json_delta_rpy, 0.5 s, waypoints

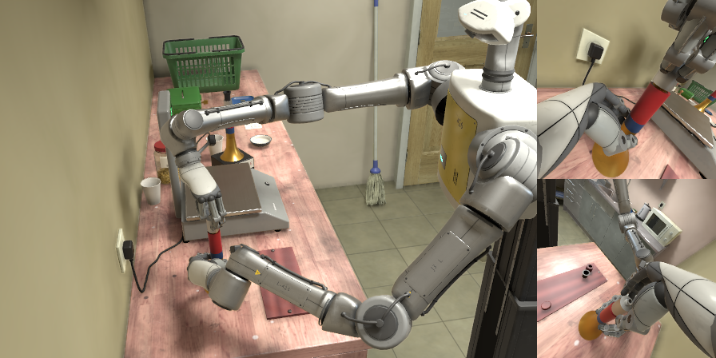R 721 28 223, -1 -3 -100, -54 84 -2, 37, tips 14 24 134, 26 77 135, 7 77 135, -11 44 71. L 724 27 89, -20 -87 -46, -97 23 0, 24, tips 14 -25 134, 25 -64 136, 7 -66 135, -11 -64 131. Base. Camera 526 1115 941, 4 -87 -49, -100 -2 -4

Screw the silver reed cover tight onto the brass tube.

{"right": {"position": {"x": -0.2, "y": 1.1, "z": -0.9}, "rotation": {"roll": -0.1, "pitch": 0.1, "yaw": 0.0}, "grip": 0.27, "thumb": {"thumb_x": 1.2, "thumb_y": 4.6, "thumb_z": 0.0}, "index": {"index_x": 0.0, "index_y": -4.9, "index_z": 0.0}, "middle": {"middle_x": 0.0, "middle_y": -5.5, "middle_z": 0.0}, "ring": {"ring_x": 0.0, "ring_y": -0.1, "ring_z": -0.6}}, "left": {"position": {"x": 0.0, "y": 0.4, "z": -0.1}, "rotation": {"roll": -0.8, "pitch": 0.1, "yaw": -0.1}, "grip": 0.09, "thumb": {"thumb_x": -6.0, "thumb_y": -31.0, "thumb_z": -9.8}, "index": {"index_x": -2.0, "index_y": 14.6, "index_z": -5.8}, "middle": {"middle_x": -1.0, "middle_y": 9.0, "middle_z": -3.7}, "ring": {"ring_x": 0.4, "ring_y": 3.2, "ring_z": -1.5}}, "base": {"forward": 0.1, "left": 0.2, "turn_left": 0.0}}
